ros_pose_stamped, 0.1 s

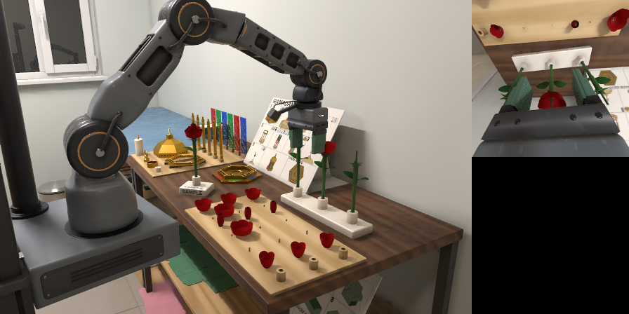R 577 -98 218, 1 0 -100, 6 100 0, 69. Base. Camera -167 -760 476, 58 76 -28, 79 -61 -2
pose: {position: {x: 0.5767, y: -0.0984, z: 0.2176}, orientation: {x: 0.028, y: 1.000, z: -0.001, w: 0.007}}
gripper: {position: 0.0694}
base: {forward: 0.0000, left: 0.0000, turn_left: 0.000}

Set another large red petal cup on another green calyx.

pose: {position: {x: 0.5352, y: -0.0897, z: 0.1876}, orientation: {x: 0.002, y: 1.000, z: 0.001, w: 0.004}}
